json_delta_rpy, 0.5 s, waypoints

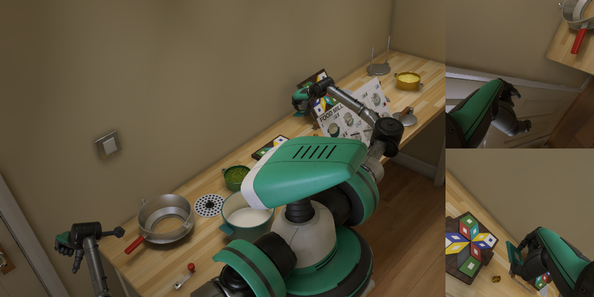R 540 -618 216, 13 -24 -96, 99 4 12, 18, tips 16 24 124, 16 68 125, 7 45 63, -10 42 56, -22 42 51. L 538 468 246, 12 44 -89, -97 25 0, 36, tips 15 -12 124, 15 -81 126, 6 -44 74, -10 -40 66, -21 -39 60. Base. Camera -463 614 1245, 63 -49 -60, -68 -73 -12

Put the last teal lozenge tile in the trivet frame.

{"right": {"position": {"x": 1.5, "y": 27.1, "z": -8.3}, "rotation": {"roll": 0.1, "pitch": 0.0, "yaw": -12.3}, "grip": 0.03, "thumb": {"thumb_x": 1.0, "thumb_y": 13.8, "thumb_z": -3.1}, "index": {"index_x": 1.6, "index_y": -13.0, "index_z": -3.2}, "middle": {"middle_x": 0.0, "middle_y": 0.0, "middle_z": -0.1}, "ring": {"ring_x": -0.5, "ring_y": -0.5, "ring_z": 0.7}, "little": {"little_x": 0.4, "little_y": 0.0, "little_z": -0.1}}, "left": {"position": {"x": -0.1, "y": -0.6, "z": 0.4}, "thumb": {"thumb_x": -0.2, "thumb_y": 0.6, "thumb_z": 0.0}, "index": {"index_x": 0.0, "index_y": -0.2, "index_z": 0.0}, "middle": {"middle_x": 0.0, "middle_y": 0.0, "middle_z": 0.1}, "ring": {"ring_x": 0.0, "ring_y": 0.0, "ring_z": 0.2}, "little": {"little_x": 0.6, "little_y": -0.1, "little_z": -0.6}}}
